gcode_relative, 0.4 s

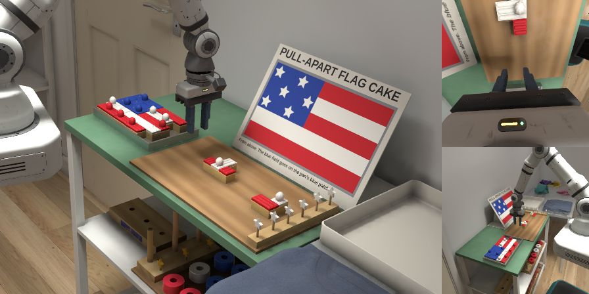R 540 29 92, -1 1 -100, -98 -22 1, 34. Base. Camera -118 -1354 803, 42 79 -45, 89 -44 5

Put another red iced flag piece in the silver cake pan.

G91 G1 X6.7 Y-89.2 Z-5.5
